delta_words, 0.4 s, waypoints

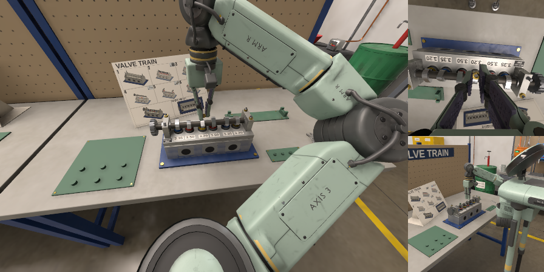R -1 247 358, 0 100 0, -98 0 -21, 11. Base. Head -7 45. Camera 458, 0 70 71, 100 0 0

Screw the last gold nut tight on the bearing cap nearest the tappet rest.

R left 101 up 1 ccw 28 close 3 B500500500 E500500
